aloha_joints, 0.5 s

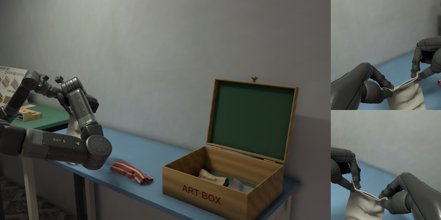R joints 76 28 -43 114 49 -88 65, 546 -40 219, 12 44 -89, 98 7 16, 0, tips 14 40 125, 24 50 126, 2 50 126, -10 43 56, -22 42 51. L joints 71 25 -35 114 46 -92 59, 546 54 218, 11 -43 -89, -98 7 -16, 0, tips 15 -39 126, 26 -48 125, 9 -51 127, -10 -43 56, -22 -42 51. Torso joints 175. Base. Camera -374 -1277 615, 74 62 -25, 64 -77 -1
[1.240, 0.436, -0.607, 1.994, 0.804, -1.612, 1.021, 0.00, 0.015, -0.039, 0.126, 0.026, -0.048, 0.125, 0.009, -0.051, 0.127, -0.010, -0.043, 0.056, -0.022, -0.042, 0.051, 1.334, 0.492, -0.751, 1.987, 0.848, -1.528, 1.138, 0.00, 0.014, 0.040, 0.125, 0.024, 0.050, 0.126, 0.002, 0.050, 0.126, -0.010, 0.043, 0.056, -0.022, 0.042, 0.051, 0.175, 0.000, 0.000, 0.000]

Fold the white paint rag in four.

[1.384, 0.365, -0.593, 1.763, 0.902, -1.679, 0.969, 0.00, 0.018, -0.066, 0.115, 0.020, -0.037, 0.120, 0.005, -0.037, 0.120, -0.010, -0.043, 0.055, -0.021, -0.041, 0.051, 1.463, 0.429, -0.740, 1.766, 0.973, -1.572, 1.071, 0.00, 0.018, 0.065, 0.114, 0.020, 0.037, 0.120, 0.005, 0.038, 0.119, -0.010, 0.043, 0.056, -0.021, 0.042, 0.051, 0.175, 0.000, 0.000, 0.000]
